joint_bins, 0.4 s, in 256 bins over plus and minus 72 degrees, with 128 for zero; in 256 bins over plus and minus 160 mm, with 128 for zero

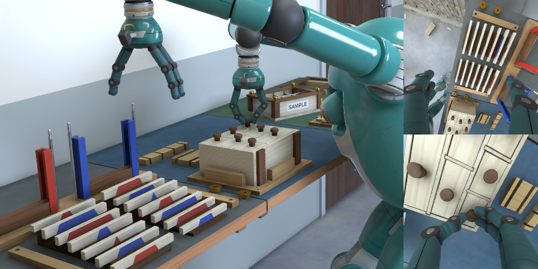R joints 109 66 -67 132 98 -91 103, 371 -127 131, 3 -1 -100, 98 -19 3, 11, tips 0 -14 145, 12 14 146, -12 14 147. L joints 136 61 -91 39 -75 110 -16, 620 364 328, -1 0 -100, 91 -41 -1, 126, tips 0 75 145, 12 -74 147, -12 -74 147. Torso joints 392. Base. Camera 517 1694 598, -1 -96 -27, -100 2 -5

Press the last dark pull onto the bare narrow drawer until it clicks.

126 127 127 128 125 129 128 0 128 137 123 128 120 124 128 119 123 128 128 128 127 128 128 128 255 128 128 128 128 128 128 128 128 128 128 128 128 128
